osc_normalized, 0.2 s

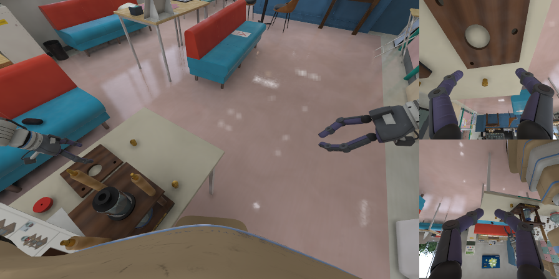R 358 -303 301, 18 55 -82, -95 32 0, 19, tips 0 -18 146, 0 18 147. L 370 557 104, 29 -25 -92, 63 78 -1, 100, tips 0 59 146, 0 -58 147. Base. Head 4 54. Camera 93 6 634, 58 4 -81, 7 -100 0

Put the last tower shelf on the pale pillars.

[0.000, 0.000, 0.000, 0.000, 0.000, 0.000, 0.70, 0.000, 0.000, 0.000, 0.000, 0.000, 0.000, -0.037, 0.229, -0.176, 0.020, 0.027, 0.121, -0.59, 0.000, 0.000, 0.000, 0.000, 0.000, 0.000, 0.000, 0.000, 0.000, 0.000, 0.000]
